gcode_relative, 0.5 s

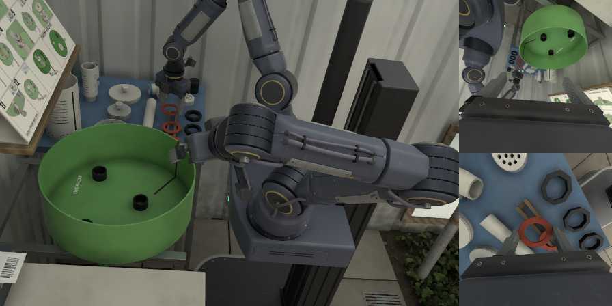R 369 -378 837, 0 0 -100, -84 55 0, 64. L 273 271 1182, 26 -63 -73, 93 38 0, 110. Base. Camera 307 965 1749, -9 -77 -63, -99 1 13

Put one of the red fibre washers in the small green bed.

T1 G91 G1 X30.5 Y91.6 Z67.5 A-0.2 B-0.2 C3.1 S61.0
T2 G91 G1 X-0.3 Y0.4 Z0.0
